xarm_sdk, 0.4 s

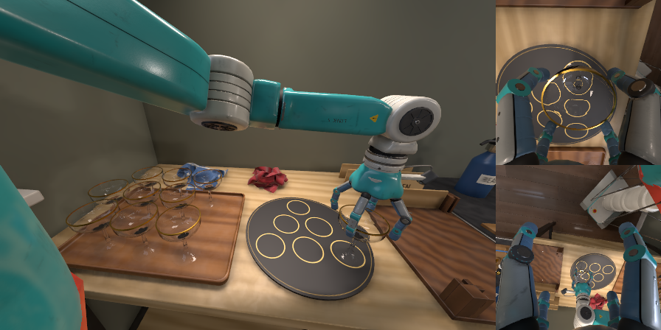R 318 -162 439, 0 0 -100, 0 100 0, 126, tips 0 -73 123, 72 0 123, 0 72 123, -72 0 123. L 517 62 122, 0 0 -100, -15 -99 0, 99, tips 0 56 123, 56 0 123, 0 -56 123, -56 0 123. Head 42 25. Camera 145 62 380, 67 61 -42, 67 -74 0
right.set_servo_cartesian([318.4, -161.7, 438.7, -179.9, 0.1, 179.9])
right.set_gripper_position(850)
right.move_thumb(0.0, -72.6, 123.2)
right.move_index(72.4, 0.0, 123.3)
right.move_middle(0.0, 72.4, 123.3)
right.move_ring(-72.4, 0.0, 123.3)
left.set_servo_cartesian([516.6, 62.4, 121.7, 179.9, -0.3, -8.8])
left.set_gripper_position(667)
left.move_thumb(0.0, 56.2, 123.2)
left.move_index(55.6, 0.0, 123.1)
left.move_middle(0.0, -56.1, 123.2)
left.move_ring(-55.8, 0.0, 123.2)
head.move(41.9, 25.0)

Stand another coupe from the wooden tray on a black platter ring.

right.move_ring(-72.3, 0.0, 123.3)
left.set_servo_cartesian([515.4, 67.6, 153.9, 179.9, -0.3, -9.0])
left.set_gripper_position(670)
left.move_thumb(0.0, 56.9, 123.1)
left.move_middle(0.0, -56.4, 123.1)
left.move_ring(-56.1, 0.0, 123.1)
